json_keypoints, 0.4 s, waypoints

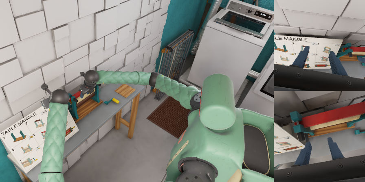R 832 -302 1034, 33 -11 -94, -31 -95 0, 44. L 904 -37 1175, 63 -33 -70, -46 -89 0, 53. Base. Camera 269 654 2090, 16 -73 -67, -94 -31 11
{"right": {"points": [792.3, -289.5, 1146.0, 841.9, -272.1, 1033.6, 822.2, -332.6, 1033.5]}, "left": {"points": [828.2, 2.1, 1259.4, 887.1, -69.4, 1174.9, 920.8, -5.2, 1175.1]}, "base": [0.0, 0.0, 0.000]}

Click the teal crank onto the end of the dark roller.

{"right": {"points": [740.7, -378.7, 1080.4, 801.7, -364.3, 973.2, 782.6, -425.1, 973.1]}, "left": {"points": [827.8, 1.6, 1259.7, 886.6, -69.9, 1175.2, 920.3, -5.6, 1175.4]}, "base": [0.1, 0.0, 0.001]}
